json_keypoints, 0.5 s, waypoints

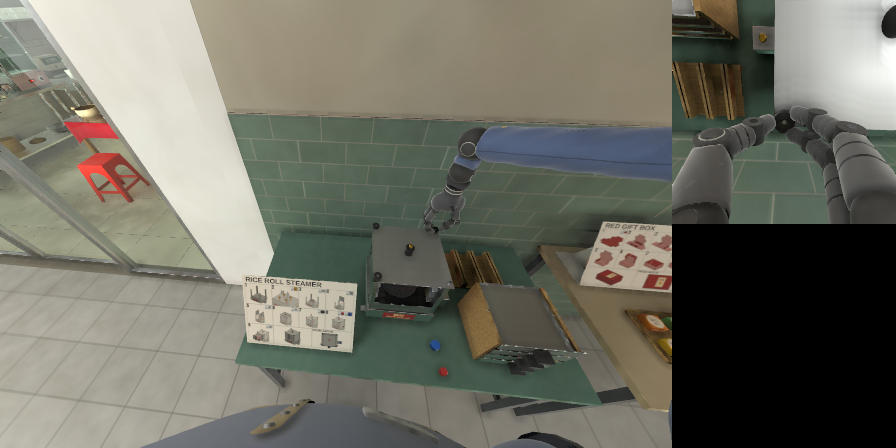R 799 -341 316, 0 0 -100, 3 100 0, 15, tips 0 -22 175, 15 17 177, -15 13 177. Base. Camera 141 0 977, 69 7 -72, 10 -100 -1
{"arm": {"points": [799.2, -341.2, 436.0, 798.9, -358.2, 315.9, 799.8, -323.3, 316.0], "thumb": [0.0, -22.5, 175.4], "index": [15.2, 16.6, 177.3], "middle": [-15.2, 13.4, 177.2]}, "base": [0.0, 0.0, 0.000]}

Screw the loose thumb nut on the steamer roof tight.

{"arm": {"points": [797.8, -341.6, 438.0, 792.7, -349.8, 317.9, 802.1, -332.1, 318.0], "thumb": [0.0, 3.5, 163.4], "index": [15.2, -5.3, 167.5], "middle": [-15.2, -7.8, 167.3]}, "base": [0.1, -0.3, 0.000]}
